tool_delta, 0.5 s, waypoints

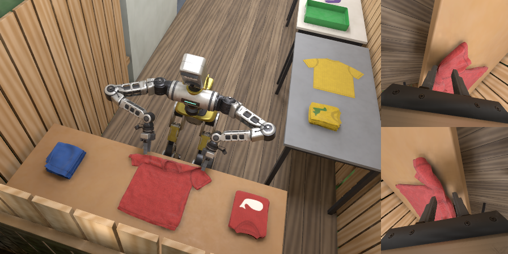R -155 1504 1010, -3 80 -60, 32 58 75, 38. L 190 1505 910, -29 80 -52, -13 -57 -81, 36. Base. Camera 2322, 6 78 63, 100 -7 0

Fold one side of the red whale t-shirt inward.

R499517485488500500500 L499492494505500500505 B500500500
